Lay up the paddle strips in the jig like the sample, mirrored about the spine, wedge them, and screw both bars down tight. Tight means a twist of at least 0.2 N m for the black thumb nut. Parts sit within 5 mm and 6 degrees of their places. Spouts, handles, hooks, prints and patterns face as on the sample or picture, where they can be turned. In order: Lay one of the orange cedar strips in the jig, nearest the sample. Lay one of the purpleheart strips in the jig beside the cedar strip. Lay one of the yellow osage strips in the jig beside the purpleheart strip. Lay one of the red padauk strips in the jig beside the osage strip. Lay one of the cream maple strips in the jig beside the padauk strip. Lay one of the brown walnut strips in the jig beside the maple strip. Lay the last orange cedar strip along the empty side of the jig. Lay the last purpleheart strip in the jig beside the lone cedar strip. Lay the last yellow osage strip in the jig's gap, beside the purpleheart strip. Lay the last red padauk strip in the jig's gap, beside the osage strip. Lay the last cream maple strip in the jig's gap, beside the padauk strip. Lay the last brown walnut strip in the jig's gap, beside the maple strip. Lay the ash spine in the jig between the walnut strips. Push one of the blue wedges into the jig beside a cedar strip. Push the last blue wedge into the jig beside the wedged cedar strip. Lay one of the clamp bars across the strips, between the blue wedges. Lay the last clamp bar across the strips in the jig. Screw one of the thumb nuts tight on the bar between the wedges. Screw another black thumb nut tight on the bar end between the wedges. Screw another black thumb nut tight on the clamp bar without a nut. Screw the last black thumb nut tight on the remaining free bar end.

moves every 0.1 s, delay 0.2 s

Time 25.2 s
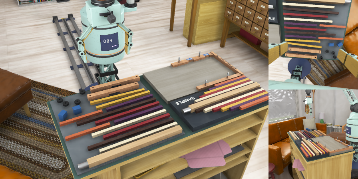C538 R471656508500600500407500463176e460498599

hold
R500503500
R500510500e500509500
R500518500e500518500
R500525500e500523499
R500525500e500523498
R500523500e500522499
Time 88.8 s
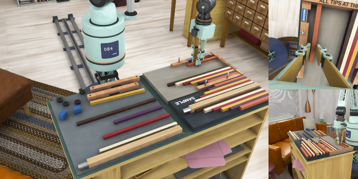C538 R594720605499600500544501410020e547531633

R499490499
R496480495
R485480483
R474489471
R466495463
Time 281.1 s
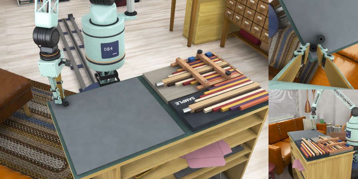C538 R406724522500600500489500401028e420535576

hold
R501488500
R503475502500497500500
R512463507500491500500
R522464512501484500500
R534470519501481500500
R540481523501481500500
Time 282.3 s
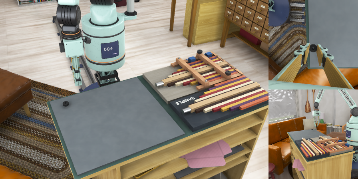C538 R431705536498600499534500406028e438518593

R546501526502480498500
R546500526502481498500
R546500526502480498500
R546501526501480498500
R546501525501480498500
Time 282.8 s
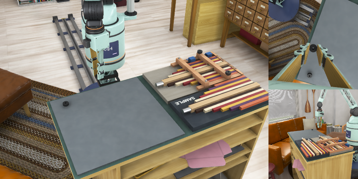C538 R456705549498600499565501424028e453513599

R545500525501481498500
R545501526502481498500
R546501526502481498500
R547501526501480498500
R546500526501480498500
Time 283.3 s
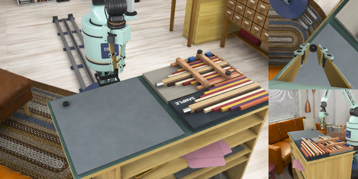C538 R480705563498600499588501452028e469511605

R546501526501481498500
R546501526502481498500
R546500525502480498500
R546500525502480498500
R547501526501481498500
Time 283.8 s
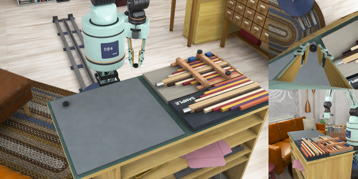C538 R505705576498600499599502487028e486510613

R547501526501481498500
R547500525502481498500
R547500525502480498500
R546501526502480498500
R546501527502480498500
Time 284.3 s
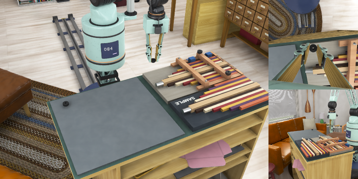C538 R530705589498600499597502523028e503510622

R547501526502481498500
R547501526502481498500
R545501525501481498500
R538501521501485498500
R528501515502490498500
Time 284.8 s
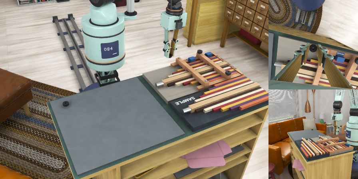C538 R554705603498600499583502556028e517512632

R514500508502494498500
R505500502
hold
hold
R500501500
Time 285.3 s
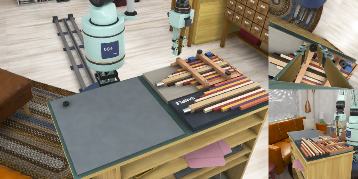C538 R564705608500600499574501567028e523513637

hold
hold
hold
R500501500
hold
hold
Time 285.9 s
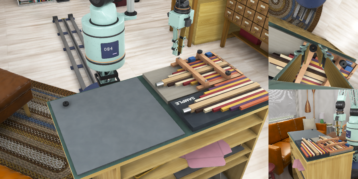C538 R564705608500600500574500567028e523513637

hold
R505501495
R509503490500501500500
R508505491
R504506495
R502506498
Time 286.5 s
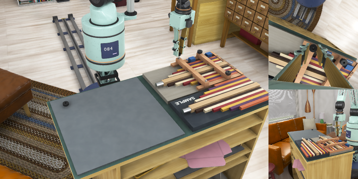C538 R566706606500600500575500567028e525515635

R501507499
R500505500
hold
hold
R500502500500517500500
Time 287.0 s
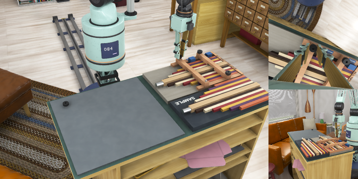C538 R567709605500600500575500566028e527517633

R500502500500534500500
R500502500500541500500
R500502500500542500500
R500502500500542500500
R499502500500542500500
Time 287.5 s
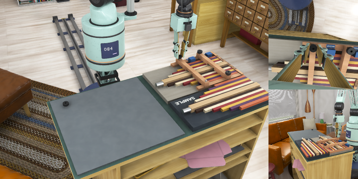C538 R567709605500600500595500532028e527517633

R499502500500543500500
R499502500500543500500
R499501500500542500500
R499501500500542500500
R499501500500542500500
